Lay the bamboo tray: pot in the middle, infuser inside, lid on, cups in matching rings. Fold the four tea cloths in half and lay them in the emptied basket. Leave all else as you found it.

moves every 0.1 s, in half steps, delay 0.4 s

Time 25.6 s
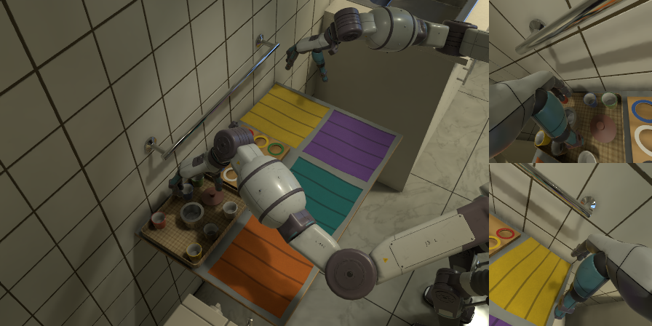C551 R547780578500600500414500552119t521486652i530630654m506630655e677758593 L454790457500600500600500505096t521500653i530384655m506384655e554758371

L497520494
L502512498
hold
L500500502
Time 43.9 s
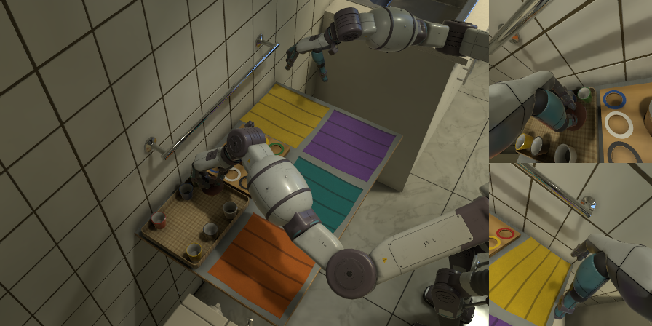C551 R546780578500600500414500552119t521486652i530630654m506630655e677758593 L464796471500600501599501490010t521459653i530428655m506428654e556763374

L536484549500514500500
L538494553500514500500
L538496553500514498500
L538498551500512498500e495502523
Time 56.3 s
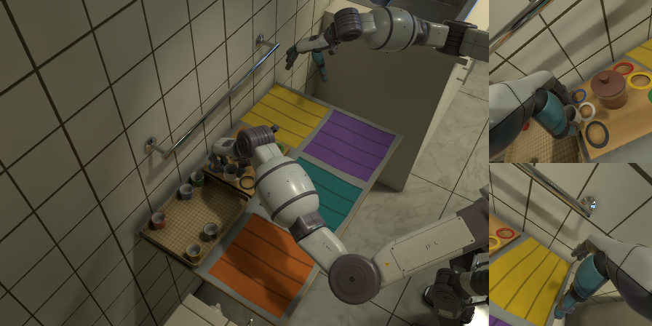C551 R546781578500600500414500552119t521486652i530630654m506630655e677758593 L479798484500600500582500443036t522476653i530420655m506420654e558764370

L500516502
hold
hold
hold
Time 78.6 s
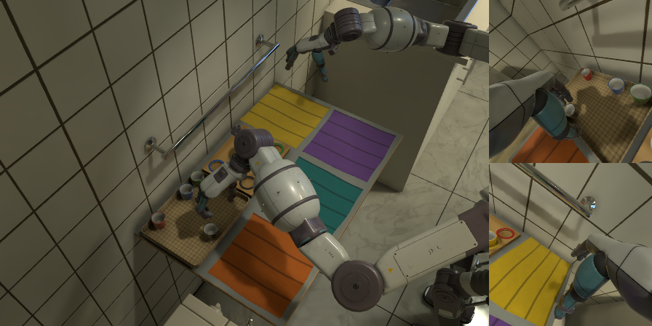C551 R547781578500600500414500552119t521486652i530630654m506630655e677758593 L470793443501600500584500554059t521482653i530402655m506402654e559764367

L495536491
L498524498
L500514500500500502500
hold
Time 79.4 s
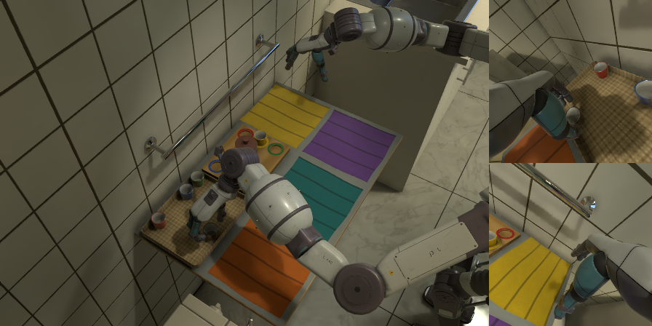C551 R546781578500600500414500552119t521486652i530630654m506630655e677758593 L463804434500600500575500566059t521482653i530402655m506402654e560767366

L502516500
L502520500
L500518500
L500514500
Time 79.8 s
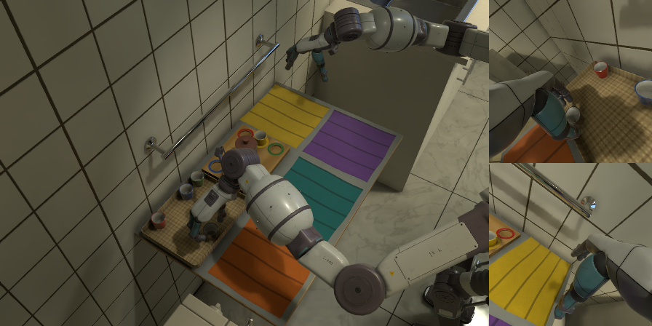C551 R546780578500600500414500552119t521486652i530630654m506630655e677758593 L463805433500600500575500566059t521482653i530402655m506402654e561767366

L500510500
L500508500
hold
hold
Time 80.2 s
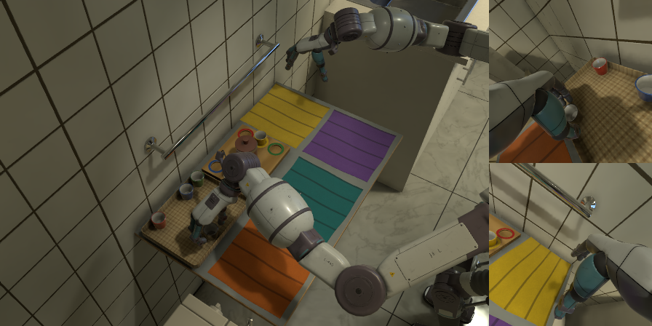C551 R546780578500600500414500552119t521486652i530630654m506630655e677758593 L464809433500600500575500566059t521482653i530402655m506402654e561769366

Lt500498500i500502500m500501500
Lt500495500i500505500m500505500
Lt500495500i500505500
Lt500495500i500506500m500505500
Lt500496500i500506500m500505500
Lt500496500i500506500m500505500
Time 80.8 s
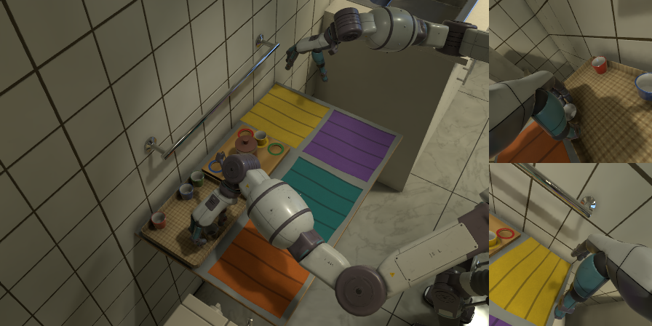C551 R546780578500600500414500552119t521486652i530630654m506630655e677758593 L464810433500600500575500566059t521482653i530402655m506402654e562770366

Lt500496500i500506500m500505500
Lt500496500i500506500m500505500
Lt500495500i500506500m500505500
Lt500500499i500500499m500505500
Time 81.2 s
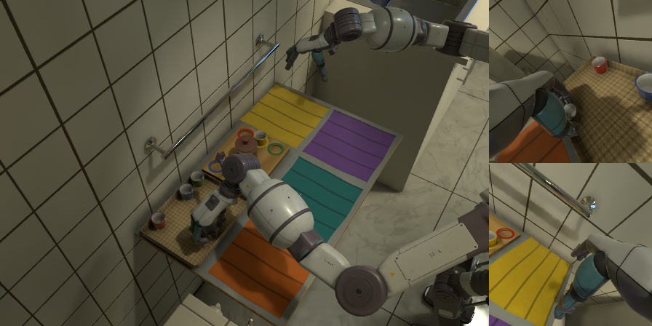C551 R546780578500600500414500552119t521486652i530630654m506630655e677758593 L464810433500600500575500566048t521477653i530408655m506408654e562770366

Li500500499m500505500
Lt500495499i500505499m500499500
Lt501490499i500508499m500499499
Lt501488499m500500499
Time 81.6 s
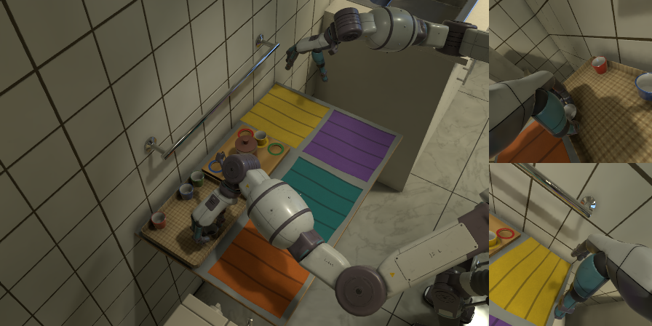C551 R546780578500600500414500552119t521486652i530630654m506630655e677758593 L464810433500600500575500566038t521473654i530415655m506415654e562769366

Lt501490499
Lt501494499i500506499
Lt501493499
Lt501492499i500507499
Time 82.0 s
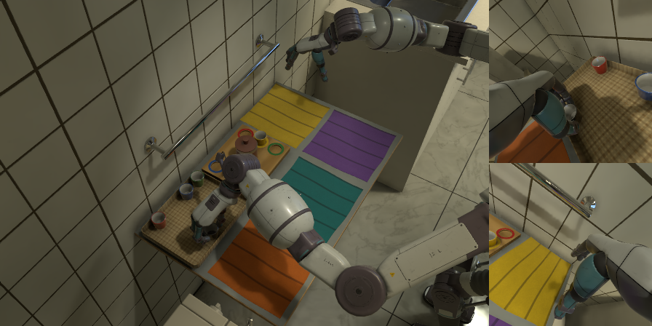C551 R546780578500600500414500552119t521486652i530630654m506630655e677758593 L464810433500600500575500566037t521473653i530416655m506416654e562769366

Lt501491499
hold
Li499508498
L500498500
L500488500
L500476502
L501458506e490480501
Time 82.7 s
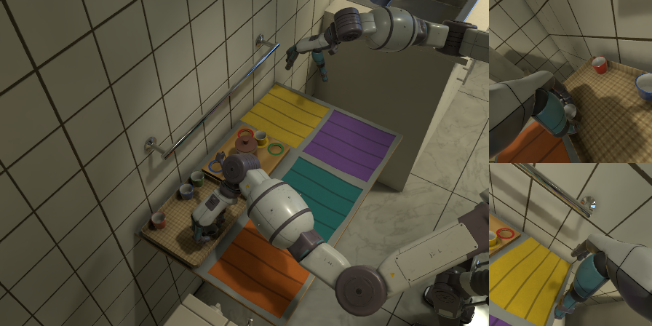C551 R547780578500600500414500552119t521486652i530630654m506630655e677758593 L464810433500600500575500566036t521472653i530415655m506416654e562769366

L504446514e487476506
L512450528500502500500t502490498m500502499
L525472547
L533486558500504498500
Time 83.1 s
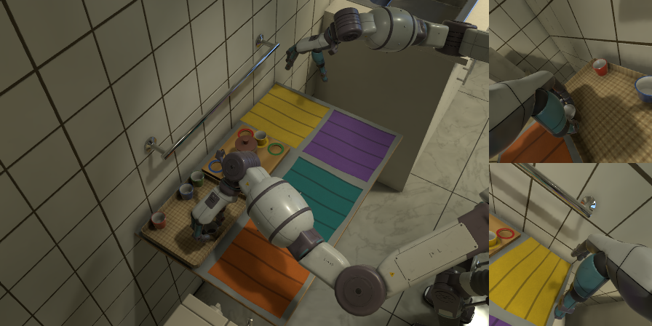C551 R546780578500600500414500552119t521486652i530630654m506630655e677758593 L464807434500600500575500566035t521472654i530417655m506416654e561769366

L535494559500504498500
L537500559500506500500
L537502559e496508529
L539502559500504500500
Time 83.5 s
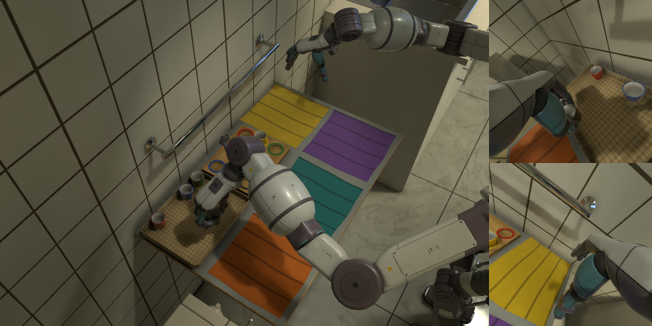C551 R547781578500600500414500552119t521486652i530630654m506630655e677758593 L468798441500600500576500565035t521472653i530417655m506416654e559766369

L537500561500504500500
L537500561500506498500
L537500561
L537500559500504500500e499506536
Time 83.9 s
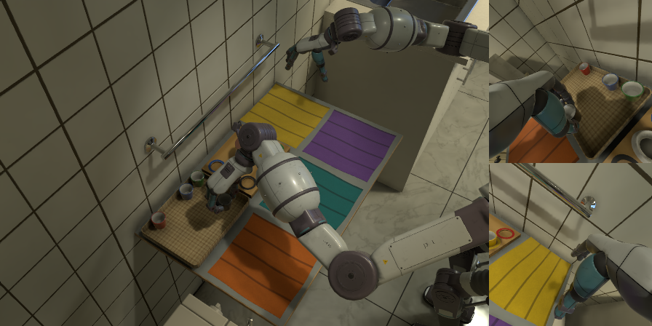C551 R546781578500600500414500552119t521486652i530630654m506630655e677758593 L475798454500600500578500562035t521472653i530417655m506416654e559768375

L537500559500504500500
L535502556500506500500
L532508552500506498500
L524516539
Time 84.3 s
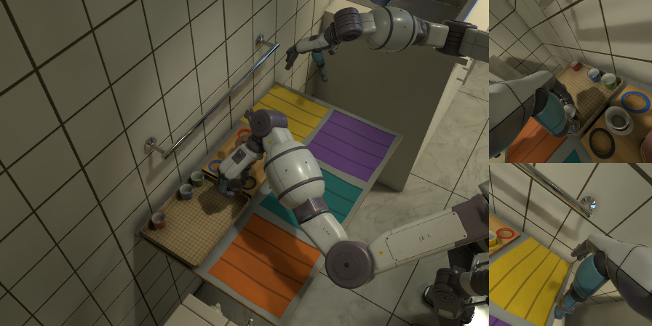C551 R546780578500600500414500552119t521486652i530630654m506630655e677758593 L484798467500600500581500559035t521472653i530417655m506416654e559771384

L516522526
L508522513
L503514504
L500508498
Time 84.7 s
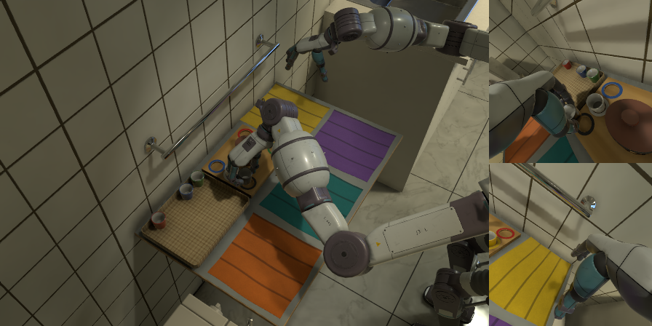C551 R547781578500600500414500552119t521486652i530630654m506630655e677758593 L491799479500600500583500556035t521472653i530417655m506416654e559773392

Lt501491498m500502500
hold
L500498500
hold
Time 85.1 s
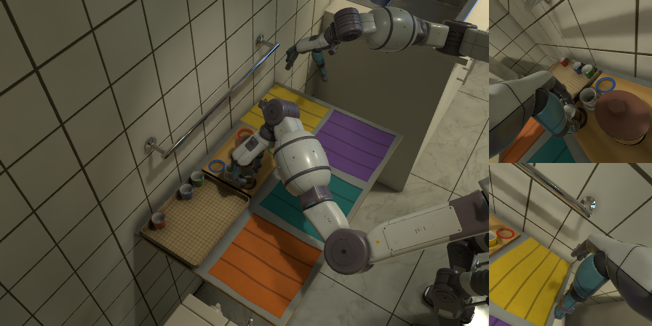C551 R546780578500600500414500552119t521486652i530630654m506630655e677758593 L492803481501600500583500556035t521472653i530417655m506416654e560775394

L500502502
L500506502
L500508502
L500506502
L500506500
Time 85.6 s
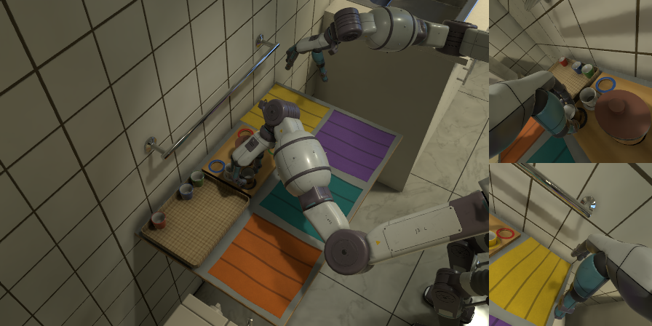C551 R546780578500600500414500552119t521486652i530630654m506630655e677758593 L492803481501600500583500556035t521472653i530417655m505416654e560775394

L500506500
L500508500e499498494
L500508500
L500506500
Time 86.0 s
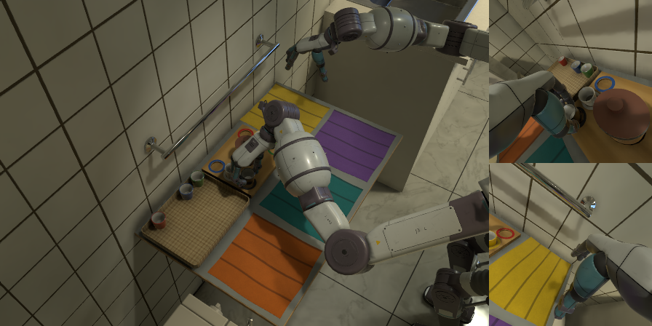C551 R546781578500600500414500552119t521486652i530630654m506630655e677758593 L492804482501600500583500556035t521472653i530417655m505416654e561776394

L500504500
L500504500
L500504500
L500504500t500491499i500508498
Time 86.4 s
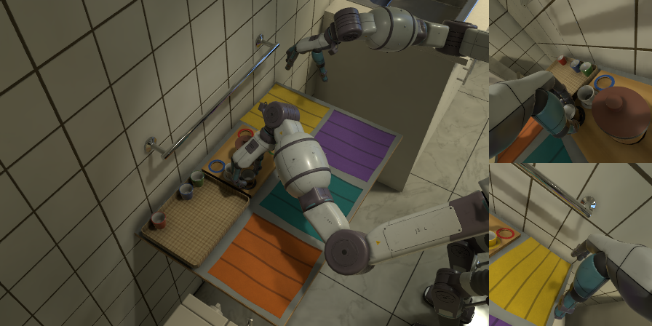C551 R546781578500600500414500552119t521486652i530630654m506630655e677758593 L492806482501600500583500556035t521472653i530417655m505416654e560776394

L500504500
L500504500
L500500500
L500498502
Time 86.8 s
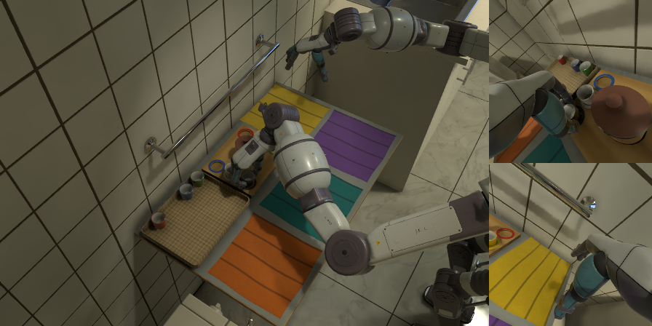C551 R546780578500600500414500552119t521486652i530630654m506630655e677758593 L492807482501600500583500556035t521472653i530417655m505416654e561776394

hold
Lt502491499
hold
hold
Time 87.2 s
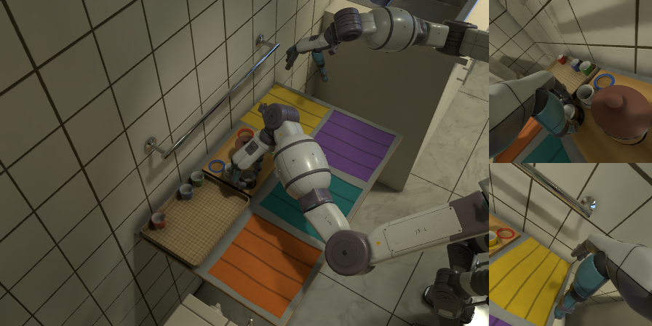C551 R546780578500600500414500552119t521486652i530630654m506630655e677758593 L492807481501600500583500556035t520472653i530417655m505416654e561776394

Lt501495499i500504499m500501500
Lt500499500i500501500m500501500
Lt500501500i500499500m500499500
hold
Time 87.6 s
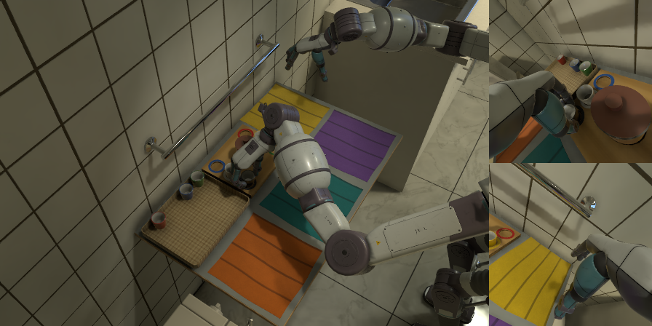C551 R546780578500600500414500552119t521486652i530630654m506630655e677758593 L492807482501600500583500556035t521472654i530417655m505416654e561776394

Lt500501500i500499500m500498500
Lt500501500i500499500
Lt500505500i500496500m500495500
Lt500507500i500490500m500492500
Lt501508500i500489500m500490500
Lt501504500
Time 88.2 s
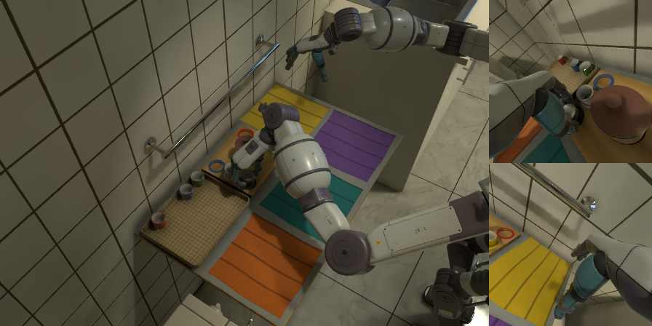C551 R546780578500600500414500552119t521486652i530630654m506630655e677758593 L492807482501600500583500556039t520474654i530415655m505414654e561776394

hold
hold
hold
hold
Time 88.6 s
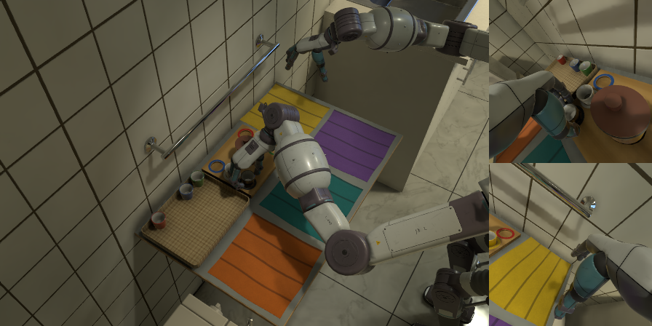C551 R546780578500600500414500552119t521486652i530630654m506630655e677758593 L492807482501600500583500556055t521481654i530405655m505405654e561776394

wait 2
L500490498502502502500i500501500
L500480498507506505500
L501464496509510507500
L499456494511512506500
L483458492513514508500
L464472487515512508500
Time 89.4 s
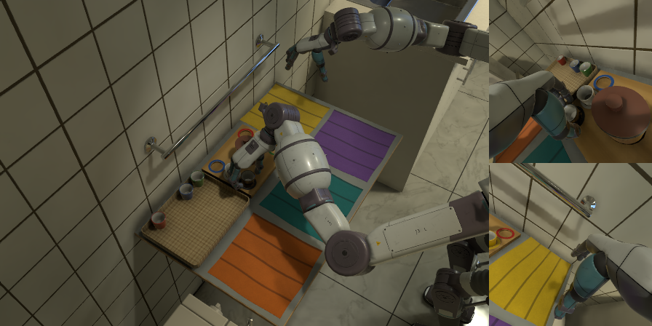C551 R546781578500600500414500552119t521486652i530630654m506630655e677758593 L492806482499600501583500555058t521481654i530403655m505403654e561776394

L451486485513510506500
L445498482511508506500e499490468
L445502482511506506500e500490470
L444502480511504506500
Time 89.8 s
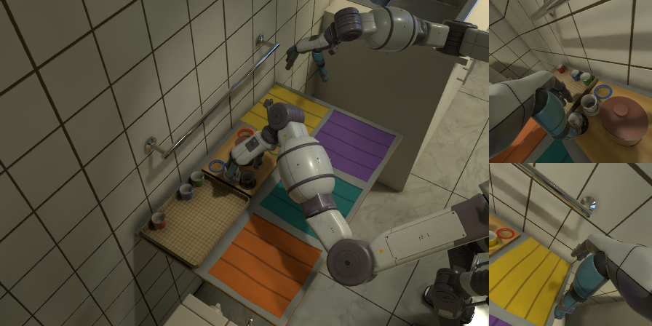C551 R547780578500600500414500552119t521486652i530630654m506630655e677758593 L489797481494599510588501547058t521482654i530404655m505403654e561775387

L445502482511506506500
L443504482511506506500
L445504482511506506500
L445506482511506506500
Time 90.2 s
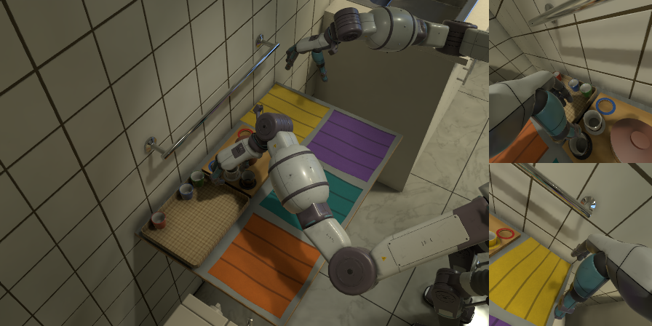C551 R546780578500600500414500552119t521486652i530630654m506630655e677758593 L478796477491598518591501542058t521481654i530404655m505403654e560773380

L445504482513506508500
L445506482513506508500e501494482
L443510484509504507500e499494490
L444514490507502505500e497496505
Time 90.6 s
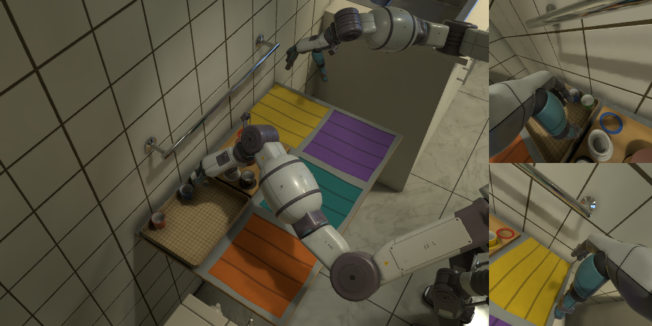C551 R546781578500600500414500552119t521486652i530630654m506630655e677758593 L466796474488596526593502538058t521481654i530404655m505403654e561772376

L451524497505502503500
L455526499
L464526499
L472520502
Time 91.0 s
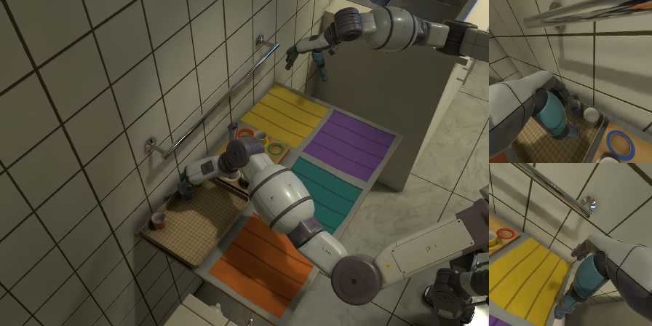C551 R547780578500600500414500552119t521486652i530630654m506630655e677758593 L453798470485593533594503534058t521481654i530404655m505403654e561771374

L482514503
L488508502
L494504501
hold
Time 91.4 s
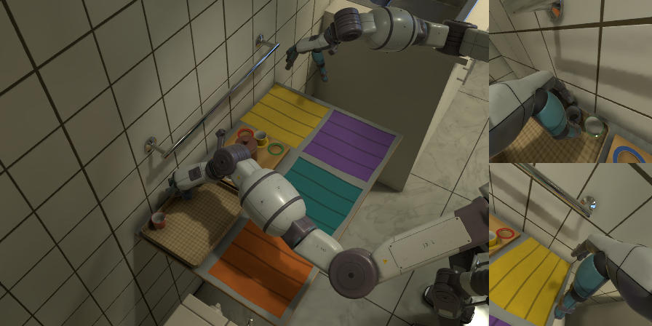C551 R546781578500600500414500552119t521486652i530630654m506630655e677758593 L445803470485593534594503533058t521481654i530404655m505403654e560771378

hold
hold
L500504500t500499500
L500510500
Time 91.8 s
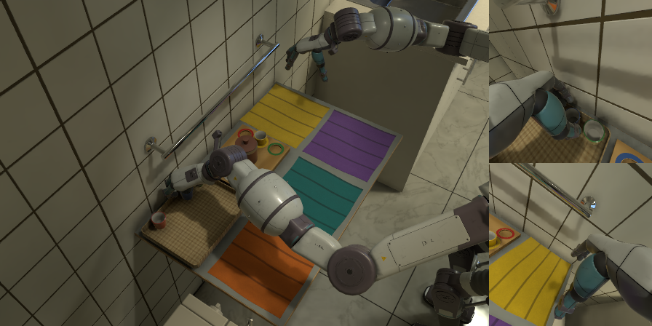C551 R546780578500600500414500552119t521486652i530630654m506630655e677758593 L442804470484592535594504534058t521481654i530404655m505403654e559771380

L500516500
L500518500500500498500
L500516500
L500512502
L500510500
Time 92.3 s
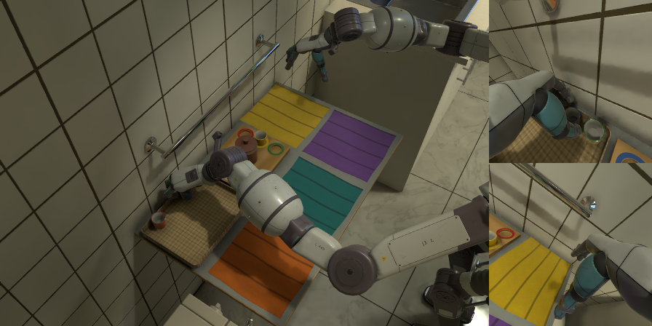C551 R547780578500600500414500552119t521486652i530630654m506630655e677758593 L442806470484592534594504534057t521481654i530404655m505403654e559771380

L500506500
hold
hold
Lt500498500i499503500m500502500
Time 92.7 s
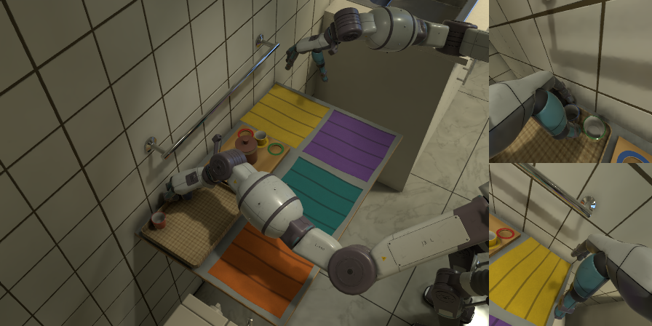C551 R546780578500600500414500552119t521486652i530630654m506630655e677758593 L442809471485593534594503534057t521481654i530404655m505403654e560772381

Lt500495500i500506500m500505500
Lt500494500
Li500506500m500505500
Lt500495500i499506500m500505500
Lt500495499i499507499m500505500
Lt500495499i499508499m500505500
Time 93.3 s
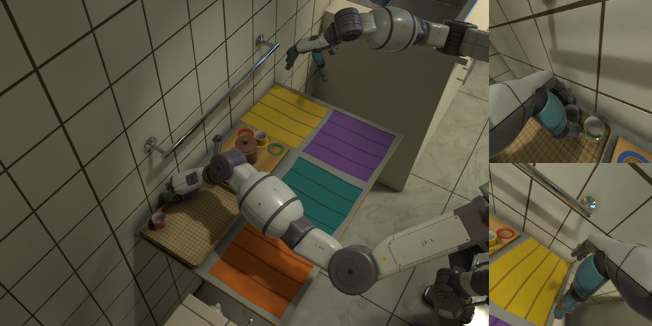C551 R547780578500600500414500552119t521486652i530630654m506630655e677758593 L442809470484593534594504534052t521478654i530405655m505406654e560772381

Lt500495500i500507500m500505500
Lt500501500i500501500m500505500
Lm500502500
Lt500496499i500503499
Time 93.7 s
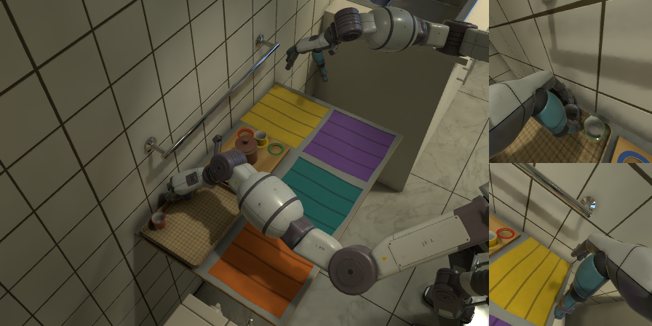C551 R547780578500600500414500552119t521486652i530630654m506630655e677758593 L442809470484593534594504534040t522472653i530412655m505412654e560772381

Lt500490498i500506499
Lt501487498i500508499m501502499
Lt501489498
Lt501489498i500508498m500504498
hold
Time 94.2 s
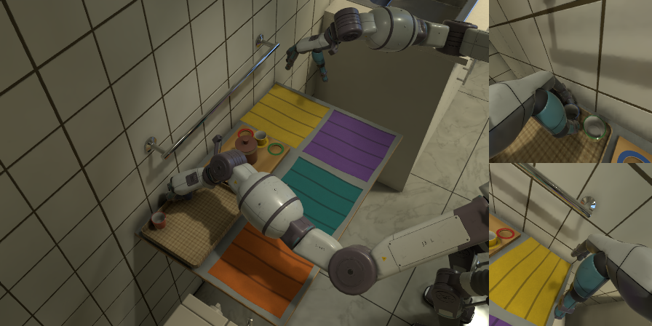C551 R547780578500600500414500552119t521486652i530630654m506630655e677758593 L442809470484593534594503534038t522473653i530413655m505416655e560772381

Lm500504499
hold
hold
L500492500
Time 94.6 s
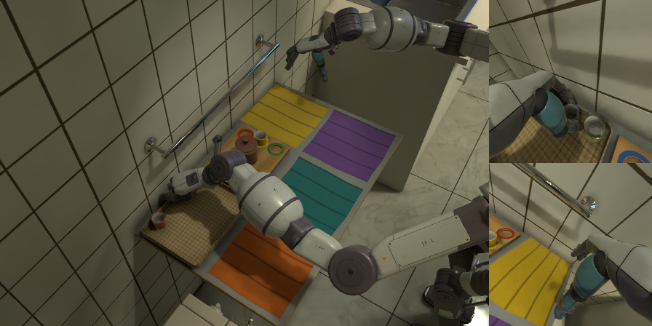C551 R547780578500600500414500552119t521486652i530630654m506630655e677758593 L442809470485593534594503534036t521471653i530414655m506416654e560772381

L502482498
L505464495
L508454497e492482485
L512448500
L517450506
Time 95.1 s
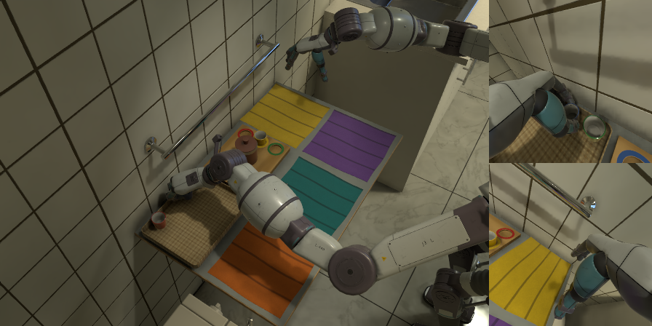C551 R546781578500600500414500552119t521486652i530630654m506630655e677758593 L442809470485593534594503534036t521471653i530414654m506416654e560772381

L523462521500504500500
L527476534500506500500
L533490544500508498500
L533496546500508498500
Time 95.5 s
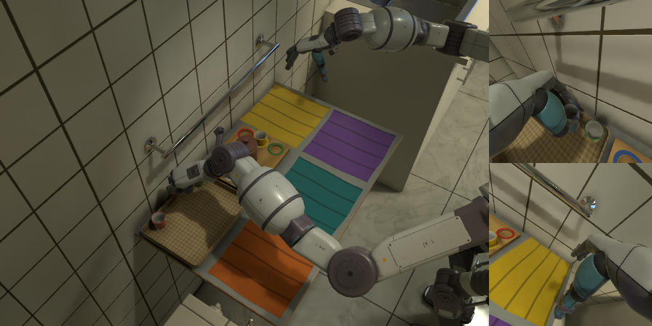C551 R547780578500600500414500552119t521486652i530630654m506630655e677758593 L445799470484593534594503534035t521471653i530415654m506416654e559769378

L531500546500508500500
L531500546500508500500e500502514
L533500546500508500500e498502514
L533498546500508500500e500504516
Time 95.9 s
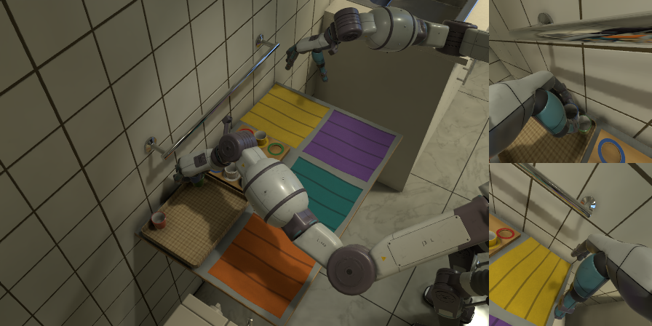C551 R546780578500600500414500552119t521486652i530630654m506630655e677758593 L451794478486593535596503529035t521471653i530415654m506416654e558769380

L533504546500508498500e501508520
L531504544500508500500e501506520
L526518539500506500500t502489498
L521526529502504500500
